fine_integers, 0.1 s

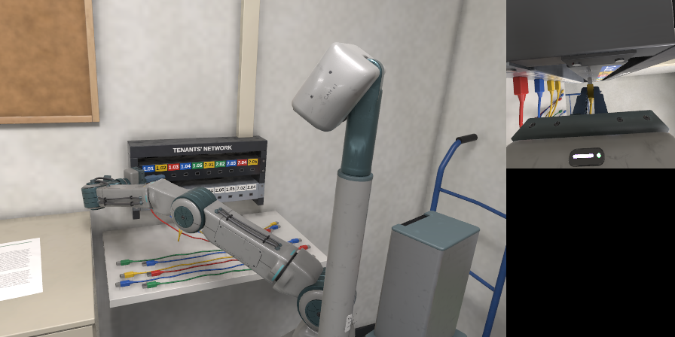R 730 81 221, 14 -99 0, 0 0 100, 11. Base. Camera -416 627 660, 74 -61 -30, -62 -78 5
73027,8119,22055,15690,1098,1131,1076,0,0,0

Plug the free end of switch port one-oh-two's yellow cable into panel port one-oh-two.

73710,7880,22139,15684,1099,1138,19,-3,0,0
